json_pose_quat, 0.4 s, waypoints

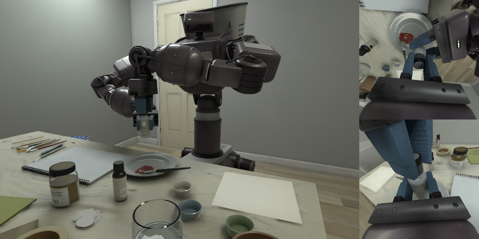R 615 29 148, 78 61 -10, 62 -79 0, 33. L 614 28 203, 0 0 -100, -100 -4 0, 24. Camera 1169 529 318, -83 -53 -20, -54 84 -1
{"right": {"position": [0.615, 0.029, 0.148], "rotation": [0.218, -0.701, -0.242, -0.634], "gripper": 0.033}, "left": {"position": [0.614, 0.028, 0.203], "rotation": [0.002, -0.722, 0.692, -0.002], "gripper": 0.024}}

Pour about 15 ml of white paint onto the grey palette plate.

{"right": {"position": [0.615, 0.030, 0.148], "rotation": [0.217, -0.701, -0.242, -0.635], "gripper": 0.025}, "left": {"position": [0.614, 0.029, 0.214], "rotation": [0.002, -0.729, 0.685, -0.004], "gripper": 0.000}}
